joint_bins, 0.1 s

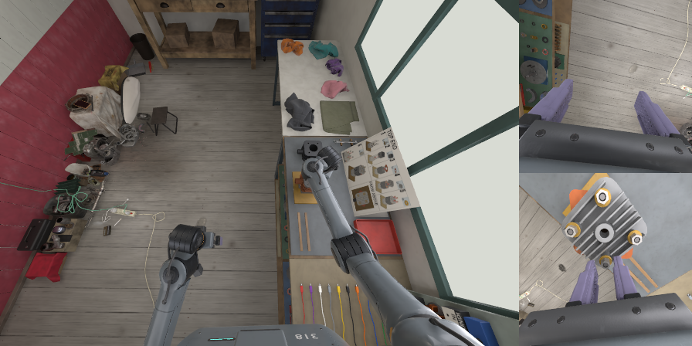R joints 24 6 -19 73 73 -104 157, 519 -264 241, 0 0 -100, -56 -83 0, 26. L joints -29 7 -11 135 1 -105 12, 251 200 288, 0 0 -100, 0 100 0, 94. Torso joints 778. Base. Head -2 66. Camera 219 -2 1008, 40 -1 -92, -3 -100 0

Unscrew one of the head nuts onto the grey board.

128 124 133 125 127 133 125 71 128 128 128 128 128 128 128 255 128 128 128 128 128 128
